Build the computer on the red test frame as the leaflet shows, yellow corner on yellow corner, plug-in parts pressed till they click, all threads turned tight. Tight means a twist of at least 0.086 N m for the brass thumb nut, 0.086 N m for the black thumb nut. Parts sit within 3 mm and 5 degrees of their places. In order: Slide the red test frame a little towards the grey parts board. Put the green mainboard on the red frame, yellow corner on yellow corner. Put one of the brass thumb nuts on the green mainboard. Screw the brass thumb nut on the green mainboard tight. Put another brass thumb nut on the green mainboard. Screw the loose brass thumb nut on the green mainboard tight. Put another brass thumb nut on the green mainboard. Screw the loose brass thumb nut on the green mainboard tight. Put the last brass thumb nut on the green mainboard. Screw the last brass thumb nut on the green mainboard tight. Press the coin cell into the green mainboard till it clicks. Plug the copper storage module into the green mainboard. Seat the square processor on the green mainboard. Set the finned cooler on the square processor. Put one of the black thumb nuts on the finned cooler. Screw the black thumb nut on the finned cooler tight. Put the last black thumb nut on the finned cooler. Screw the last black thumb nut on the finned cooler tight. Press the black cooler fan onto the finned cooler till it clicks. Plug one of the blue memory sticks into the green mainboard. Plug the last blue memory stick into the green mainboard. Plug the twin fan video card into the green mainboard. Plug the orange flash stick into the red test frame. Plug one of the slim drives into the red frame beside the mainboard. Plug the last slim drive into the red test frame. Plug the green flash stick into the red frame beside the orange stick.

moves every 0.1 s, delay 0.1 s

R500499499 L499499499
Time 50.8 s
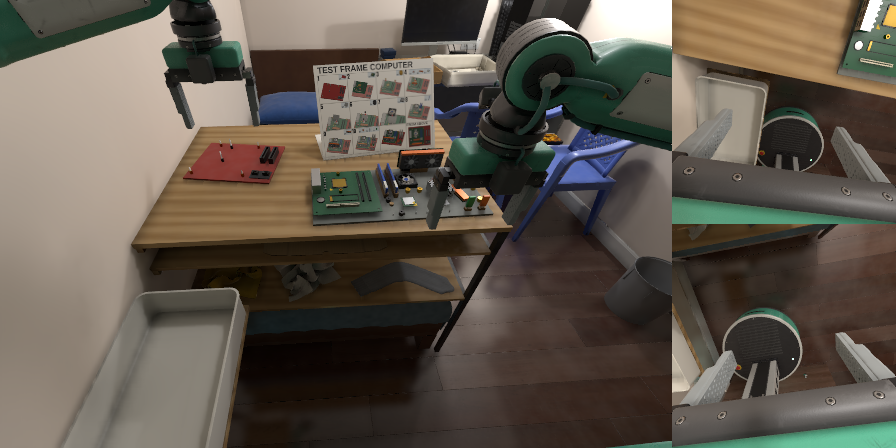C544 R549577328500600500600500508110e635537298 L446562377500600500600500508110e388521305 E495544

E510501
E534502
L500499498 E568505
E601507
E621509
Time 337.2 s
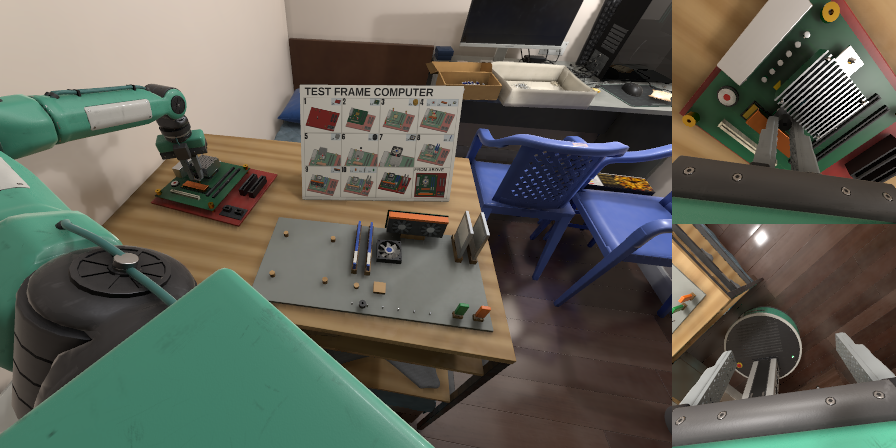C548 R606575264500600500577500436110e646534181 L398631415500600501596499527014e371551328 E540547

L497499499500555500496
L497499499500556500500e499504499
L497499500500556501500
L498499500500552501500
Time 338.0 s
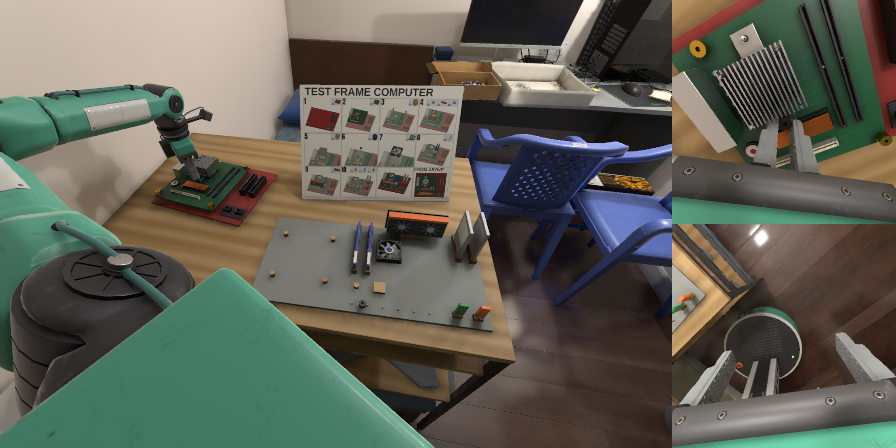C548 R606575264500600500577500436110e646534181 L396631415500600500559500419013e371552328 E540547

L500499498500498500510
L500499498500493500504
L501499498500475500500
L502498498501456500500
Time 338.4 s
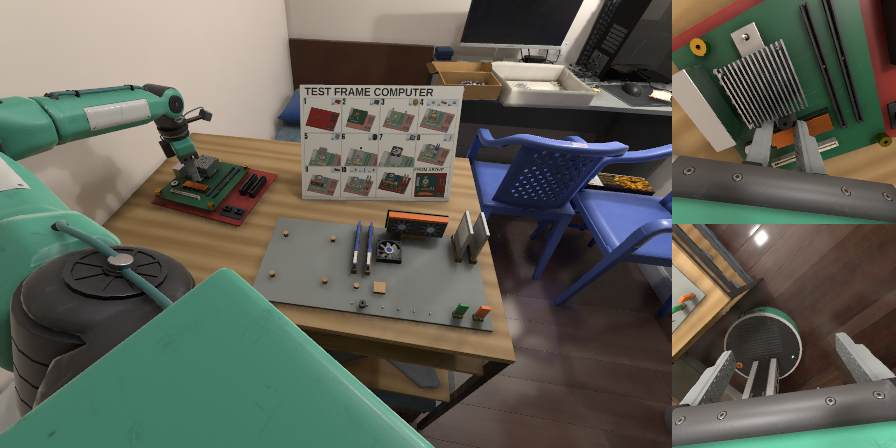C548 R606575264500600500577500436110e646534181 L396631415500600500565500424017e371552328 E540547

L503498497501445500500
L503498498500444500500
L503498499500444499500
L503499499501447499500
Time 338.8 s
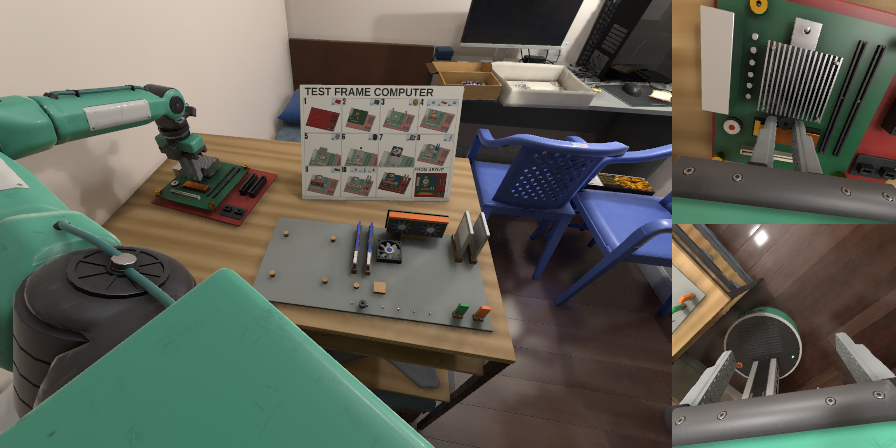C548 R606575264500600500577500436110e646534181 L397631415500600500598500481017e371551328 E540547

L502499499501466500500
L501498499500487500500
hold
hold
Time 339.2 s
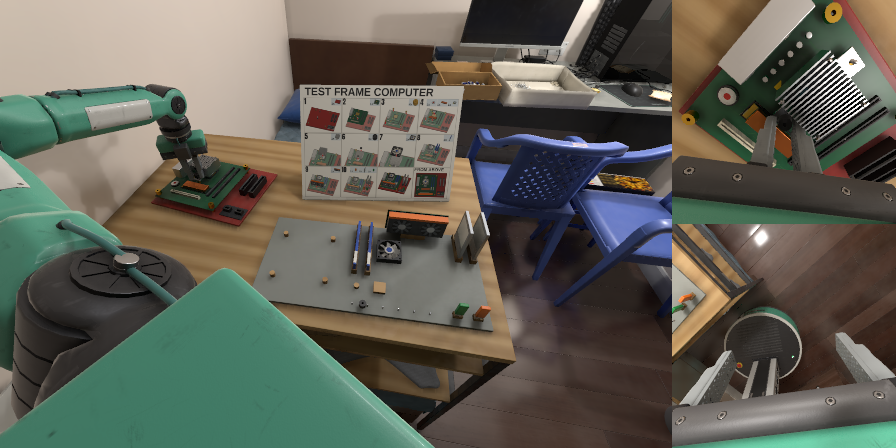C548 R606575264500600500577500436110e646534181 L398631415500600500595500531017e372551328 E540547

L500499499500502500493
L500498499500507500500
L499498498500526500500
L497499498500545500500
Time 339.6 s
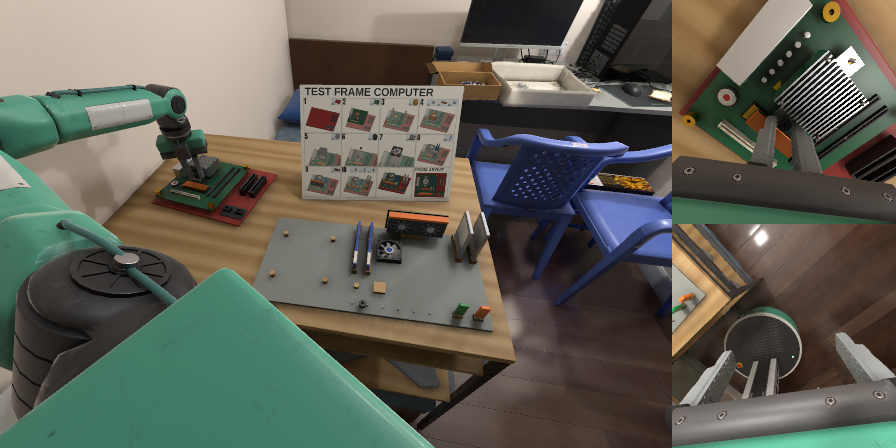C548 R606575264500600500577500436110e646534181 L398631415501600500597499523017e372551328 E540547

L497499499500554500500
L497499500500555500500e499505499
L497498500500555501500
L498498500500553501500
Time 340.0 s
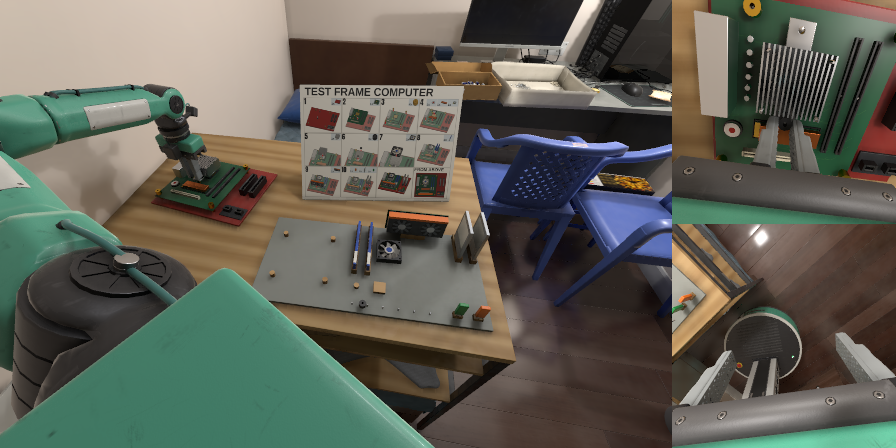C548 R606575264500600500577500436110e646534181 L397631415501600500586499449013e371552328 E540547

L499498500500534500496
hold
L500498499501502500500
hold
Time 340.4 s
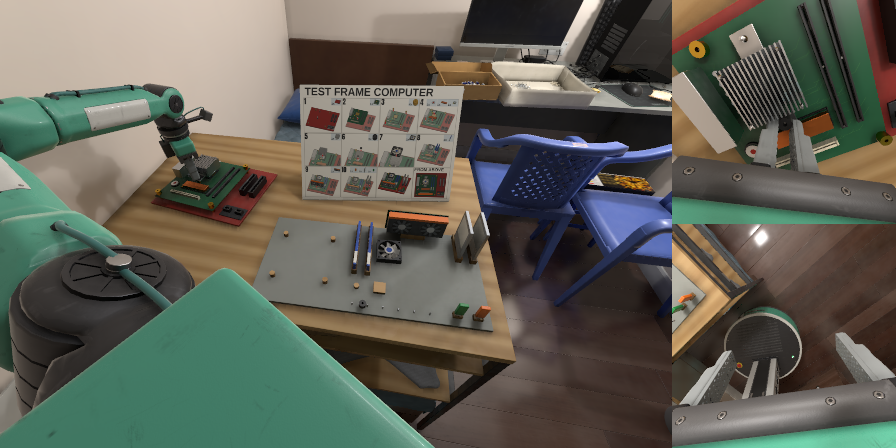C548 R606575264500600500577500436110e646534181 L396631415501600500559500419013e371552328 E540547

hold
L500498499500498500510
L500498498500493500504
L501498498500474500500
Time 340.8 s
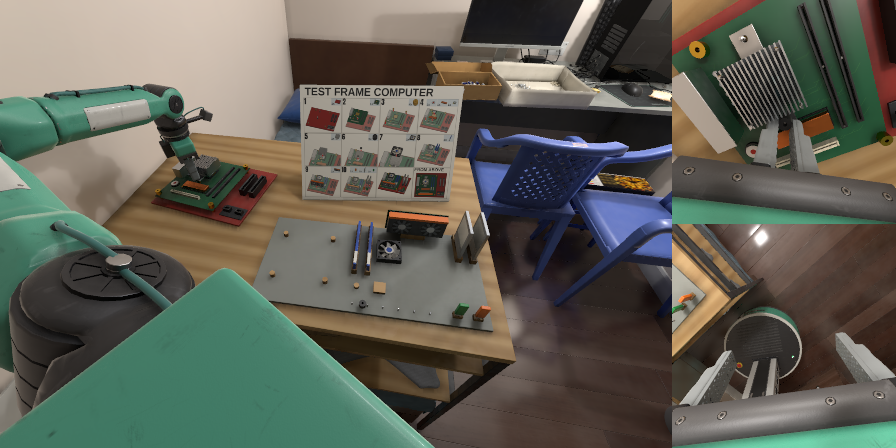C548 R606575264500600500577500436110e646534181 L396631415500600500559500420017e371552328 E540547

L502499497500455500500
L503499497500446500500
L503499498501445500500
L503499499501444500500
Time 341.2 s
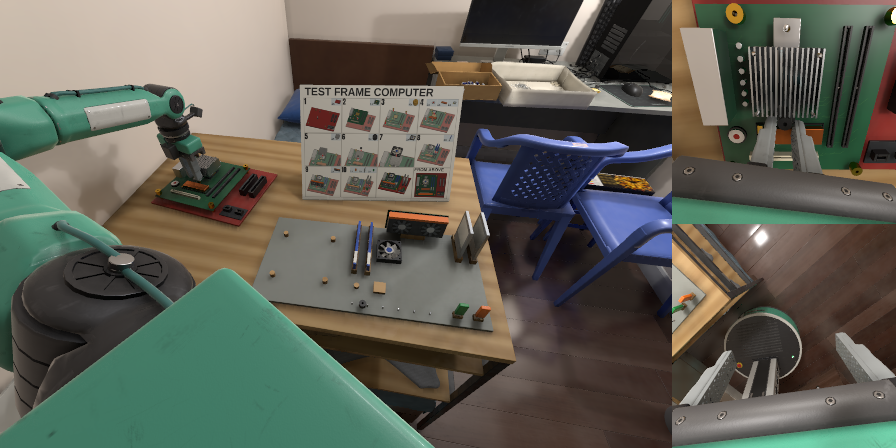C548 R606575264500600500577500436110e646534181 L397631415500600500592500462017e371551328 E540547

L502498499500447500500
L502499499500466500500
L501499499500487500500
hold
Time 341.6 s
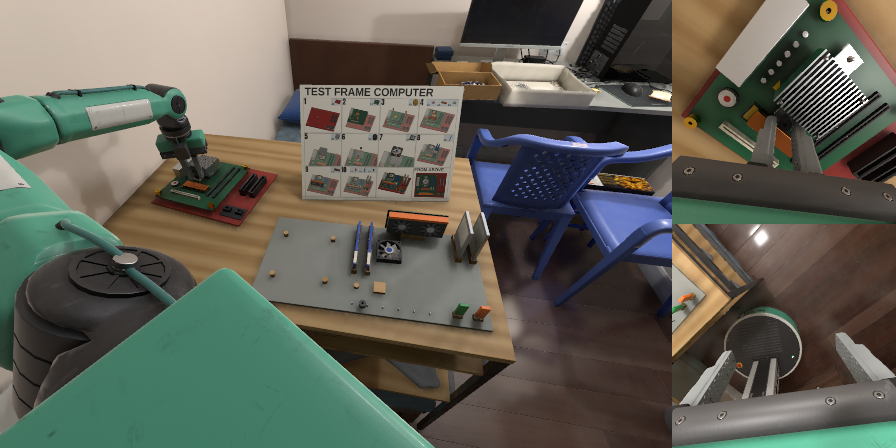C548 R606575264500600500577500436110e646534181 L398631415500600500596500529017e372551328 E540547

hold
L500498499501502500493
L499498498500507500500
L499498498500526500500
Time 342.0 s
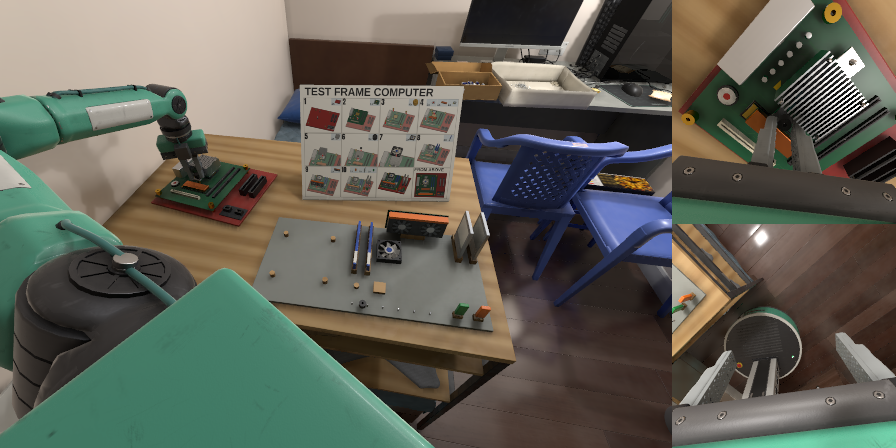C548 R606575264500600500577500436110e646534181 L398631415500600500595500530014e372551328 E540547

L498498498500545500500
L497498499500554500496
L497498499500555500505
L497498500500556501500e500505501
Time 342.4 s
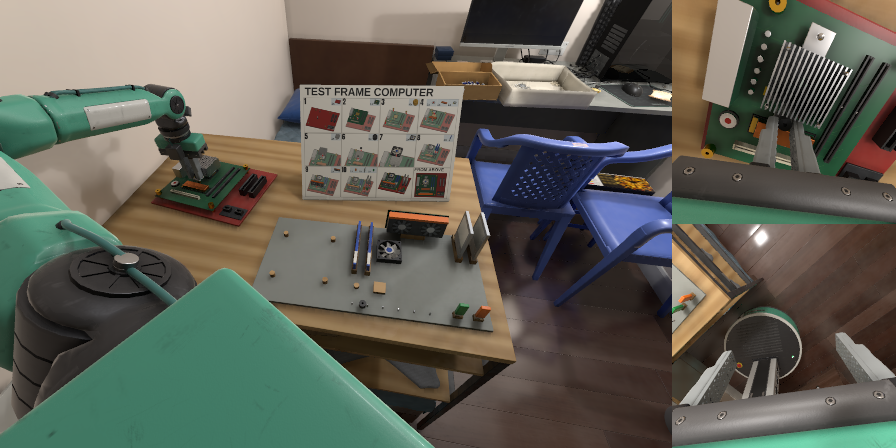C548 R606575264500600500577500436110e646534181 L397631415501600500597499477014e371551328 E540547

L498498500500553501500
L499498500500534500500
L499498499500513500500
hold
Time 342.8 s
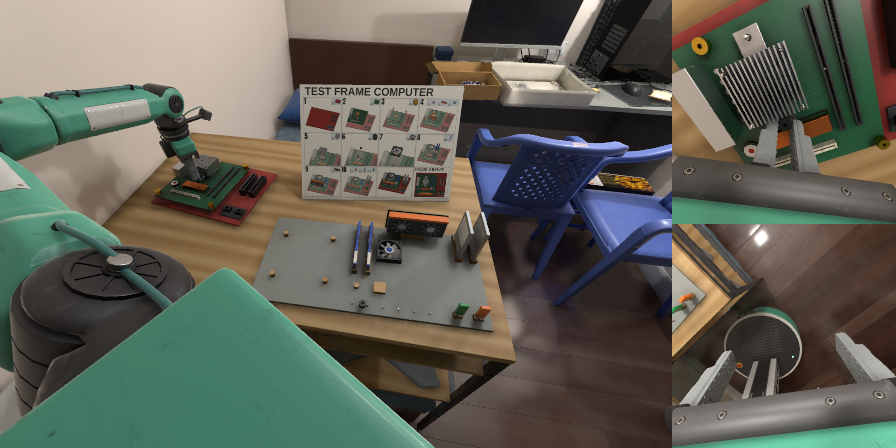C548 R606575264500600500577500436110e646534181 L396631415501600500560500420014e371552328 E540547

hold
hold
hold
L500498498500498500510
L500498498500493500503
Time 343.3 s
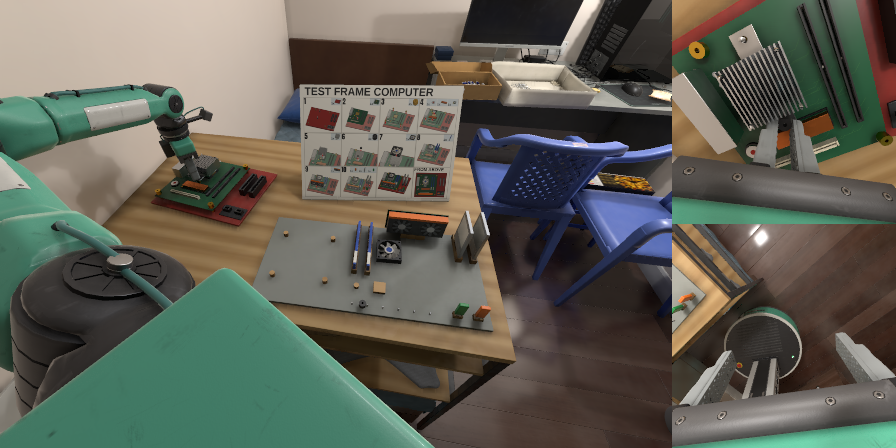C548 R606575264500600500577500436110e646534181 L396631415501600500559500419015e371552328 E540547

L501498498501475500500
L502499498501456500500
L503499497500445500500
L503499498500444500500
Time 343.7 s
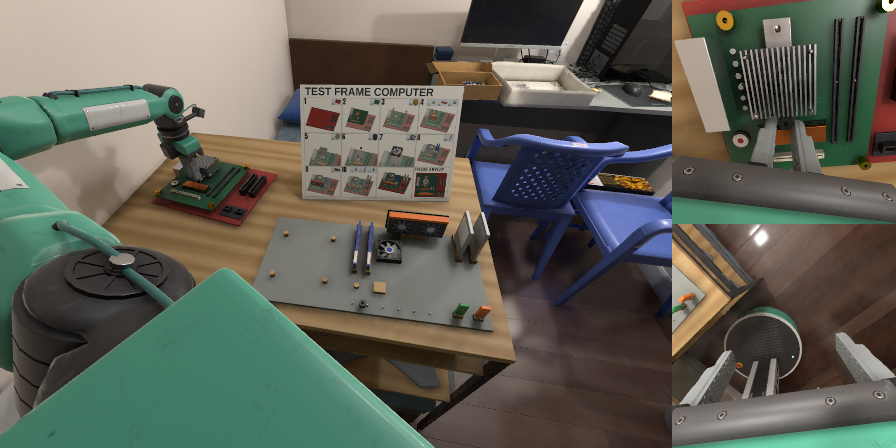C548 R606575264500600500577500436110e646534181 L397631415500600501588500452017e371551328 E540547

L503498499500444500500
L503499499500447500500
L502499499500466500500
hold
